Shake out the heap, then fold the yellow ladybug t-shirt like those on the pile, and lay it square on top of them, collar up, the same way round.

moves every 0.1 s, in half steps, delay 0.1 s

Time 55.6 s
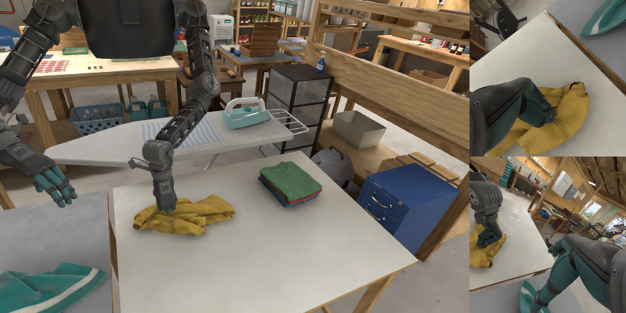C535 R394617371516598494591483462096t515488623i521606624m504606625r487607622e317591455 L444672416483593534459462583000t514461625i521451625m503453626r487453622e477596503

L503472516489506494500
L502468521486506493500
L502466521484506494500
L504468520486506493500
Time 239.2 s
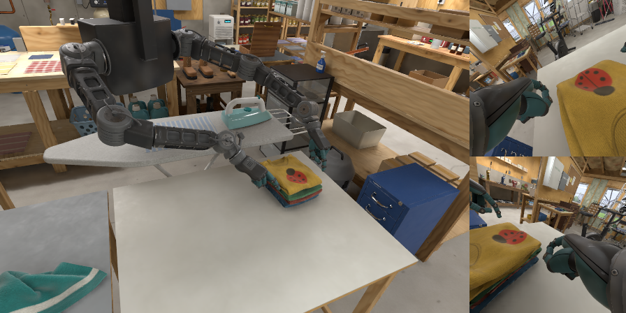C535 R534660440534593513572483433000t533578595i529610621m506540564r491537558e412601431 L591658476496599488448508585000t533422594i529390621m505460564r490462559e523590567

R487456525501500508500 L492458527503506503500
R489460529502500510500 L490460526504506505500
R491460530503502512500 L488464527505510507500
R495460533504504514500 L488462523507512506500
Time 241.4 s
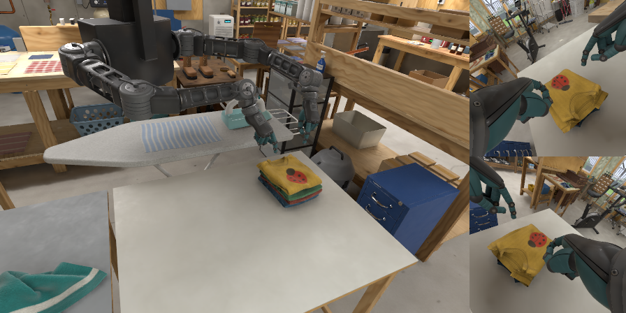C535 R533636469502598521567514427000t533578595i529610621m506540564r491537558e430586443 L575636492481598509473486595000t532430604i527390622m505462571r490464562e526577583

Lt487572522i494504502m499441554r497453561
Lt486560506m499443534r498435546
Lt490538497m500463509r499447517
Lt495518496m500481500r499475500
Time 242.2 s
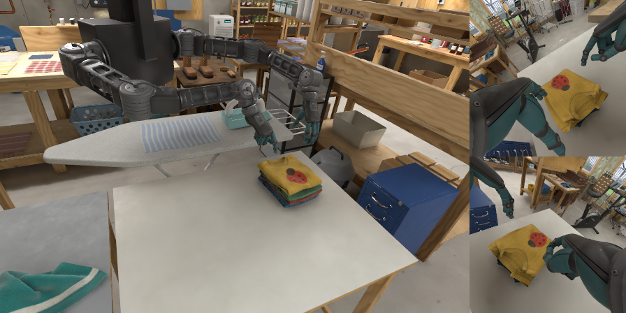C535 R533636469502598521567514427000t533577596i529610622m506540565r491537559e430586443 L575636492481598509473486595096t515512623i521394624m504394625r488394622e526577583

Rt490439531i494497502m499526552r499507543
Rt485425521i494496502m498559554r497543561
Rt486440507i496497501m499557534r499571547
Rt491464497m500537509r499562519
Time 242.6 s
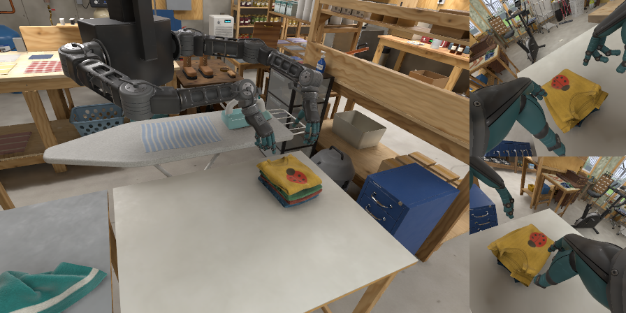C535 R533636469502598521567514427078t520504627i522606624m504588625r490573622e430586443 L575636492481598509473486595096t515512623i521394624m504394625r488393622e526577583

Rt496484496m500519500r497532500
Rt498493498r499511498
hold
R496494502 L499494503
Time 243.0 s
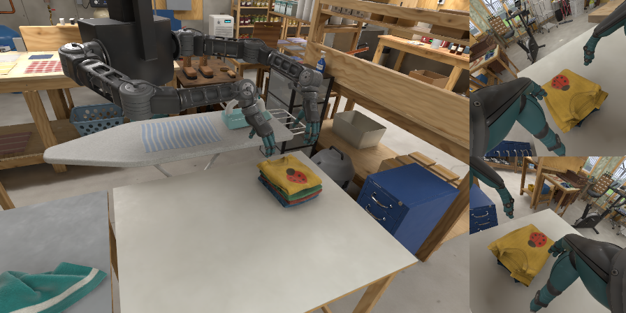C535 R533636469502598521567514427096t515488623i521605624m504606625r488606622e430586443 L575636492481598509473486595096t515512623i521394624m504394625r488393622e526577583

R490486502 L496486506e500486511
R484474503497500499500 L493474509
R478466505 L492466512
R473460507 L487460516498500501500
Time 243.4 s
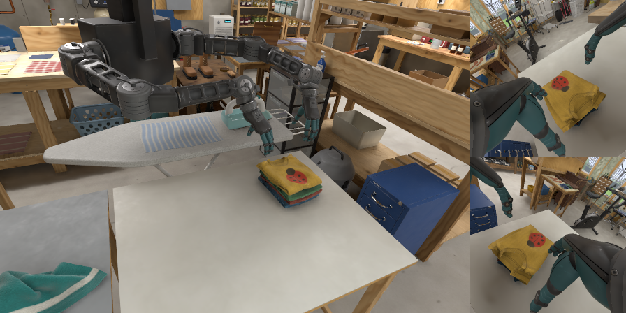C535 R530631469503598520567513427096t515488623i521605624m504606625r487607622e428584441 L574631494481598509473486595096t515512623i521394624m504394625r488393622e526574586

R468456507500500500500 L486454519
R468452507499500498500 L487450521497500499500
R466450508497500499500e484476479 L486450519
R466452508e485472480 L486450519e496478530
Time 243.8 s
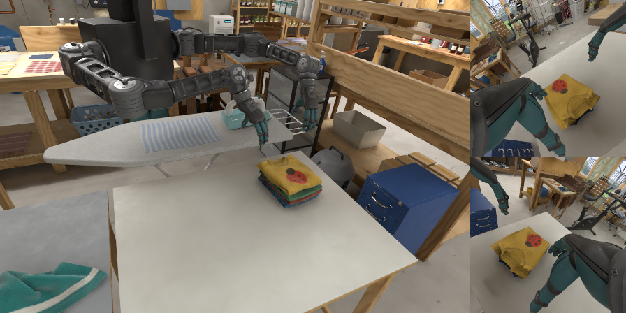C535 R524622471504598519568512427096t515488623i521605624m504606625r487607622e425582437 L572622497482598507473488595096t515512623i521394624m504394625r488393622e526572591

R467452510498500501500 L486454519498500501500
R472456506 L490456517
R475462507499502498500 L489464516498498501500
R480472504 L491470510
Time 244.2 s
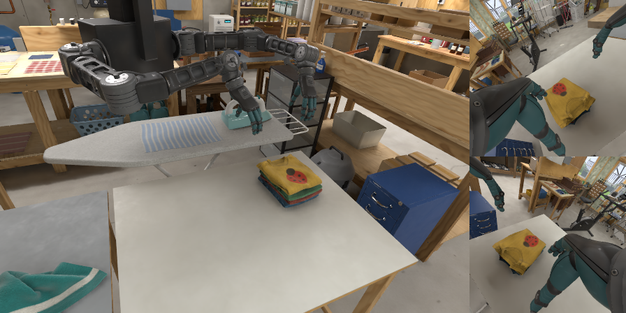C535 R517612472505598518567510427096t515488623i521605624m504606625r487607621e422576433 L569612501482598506472489595096t515512623i521394624m504394625r488393622e525568598

R486480504 L492480508
R494490502 L497488503
hold
R500500500
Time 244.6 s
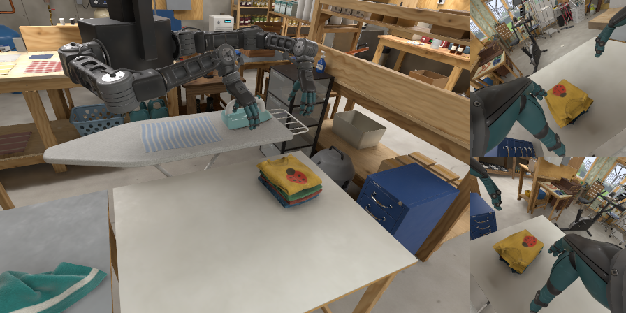C535 R515609473505598518567510426096t515488623i521605624m504606625r487607621e421575432 L568609502482598505472489595096t515512623i521394624m504394625r488393622e525567600

hold
hold
hold
hold
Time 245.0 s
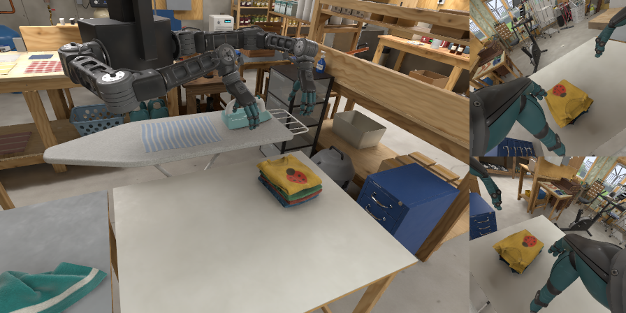C535 R515609473505598518567510426096t515488623i521605624m504606625r487607621e421575432 L568609502482598506472489595096t515512623i521394624m504394625r488393622e525567600

hold
hold
hold
hold
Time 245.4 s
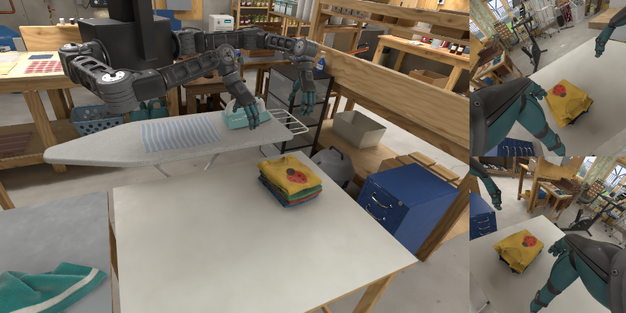C535 R515609473505598518567510426096t515488623i521605624m504606625r487607621e421575432 L568609502482598506472489595096t515512623i521394624m504394625r488393622e525567600

done
